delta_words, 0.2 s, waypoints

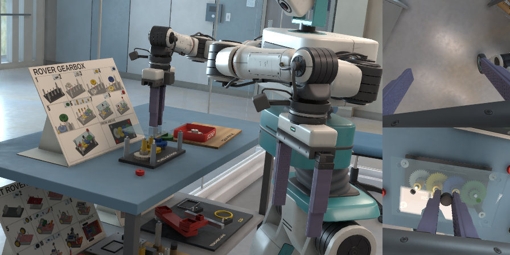R -79 387 1656, 0 100 0, 41 0 91, 21. L 211 357 911, 0 100 0, -26 0 96, 128. Base. Camera 1351, 2 23 97, 100 -8 0

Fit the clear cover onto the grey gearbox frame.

R up 1 cw 1 close 21 L right 0 B500500500
